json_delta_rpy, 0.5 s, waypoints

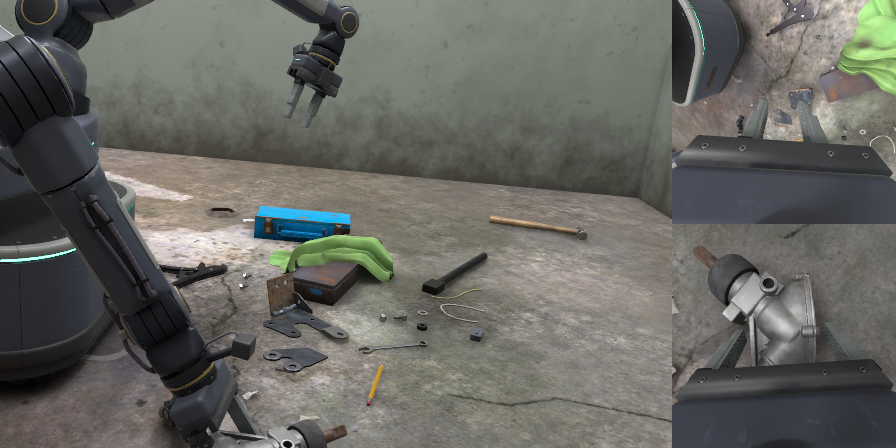R 527 -378 46, 53 -4 -85, -8 -100 -1, 102. L 526 331 398, -31 -27 -91, 74 53 -41, 40. Camera 612 -1168 612, 1 96 -28, 100 2 9

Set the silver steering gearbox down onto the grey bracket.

{"right": {"position": {"x": 11.9, "y": -0.2, "z": -19.0}, "rotation": {"roll": -0.1, "pitch": -0.1, "yaw": -0.1}}, "left": {"position": {"x": -0.1, "y": -0.1, "z": 0.0}, "rotation": {"roll": -0.1, "pitch": 0.0, "yaw": 0.0}}}
